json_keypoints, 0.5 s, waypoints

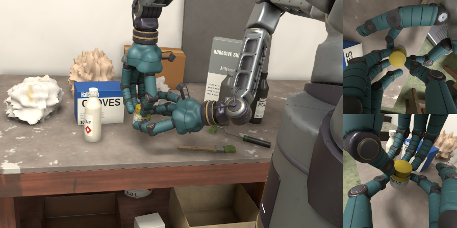R 594 -427 893, 93 -15 -33, -10 -98 16, 57, tips 0 -44 231, 37 125 232, 0 42 235, -37 125 232. L 610 -413 945, 0 -1 -100, -70 72 -1, 42, tips 0 29 231, 37 -38 234, 0 -41 235, -37 -1 230. Camera 272 740 1450, 17 -90 -40, -97 -23 10
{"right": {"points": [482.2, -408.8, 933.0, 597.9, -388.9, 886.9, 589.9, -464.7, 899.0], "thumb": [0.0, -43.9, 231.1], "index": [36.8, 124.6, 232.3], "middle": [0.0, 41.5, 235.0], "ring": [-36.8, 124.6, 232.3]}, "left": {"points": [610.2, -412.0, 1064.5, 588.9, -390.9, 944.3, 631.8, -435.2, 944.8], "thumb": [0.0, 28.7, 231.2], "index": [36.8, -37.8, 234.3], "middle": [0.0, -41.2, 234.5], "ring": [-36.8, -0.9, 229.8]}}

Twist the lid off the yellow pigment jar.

{"right": {"points": [483.3, -409.5, 931.9, 598.3, -396.8, 887.1, 591.8, -458.8, 897.2], "thumb": [0.0, -21.1, 224.4], "index": [36.9, 125.0, 231.6], "middle": [0.0, 4.3, 221.8], "ring": [-36.9, 125.0, 231.6]}, "left": {"points": [592.9, -417.2, 1066.5, 570.0, -423.2, 946.5, 615.8, -411.3, 946.5], "thumb": [0.0, 9.5, 224.0], "index": [36.9, -23.4, 230.3], "middle": [0.0, -25.8, 230.6], "ring": [-36.9, -0.8, 229.8]}}
